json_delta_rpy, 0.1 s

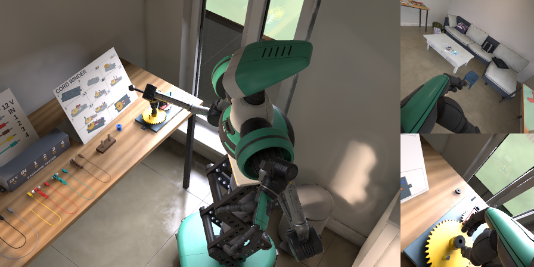R 301 -516 70, 0 0 -100, -53 -85 0, 23, tips 9 28 124, 24 65 125, 6 65 125, -10 41 62, -21 40 56. L 221 503 568, 85 -1 -53, 8 -98 15, 96, tips 15 12 123, 21 -106 124, 4 -106 125, -13 -107 122, -28 -104 102. Base. Camera 496 1120 1613, -18 -67 -72, -98 18 8

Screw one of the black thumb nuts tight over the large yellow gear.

{"right": {"position": {"x": 0.0, "y": -1.2, "z": 2.7}, "rotation": {"roll": 0.1, "pitch": 0.0, "yaw": 10.9}, "grip": 0.33, "thumb": {"thumb_x": 1.5, "thumb_y": -1.0, "thumb_z": 0.3}, "little": {"little_x": 0.0, "little_y": -0.6, "little_z": 1.4}}}
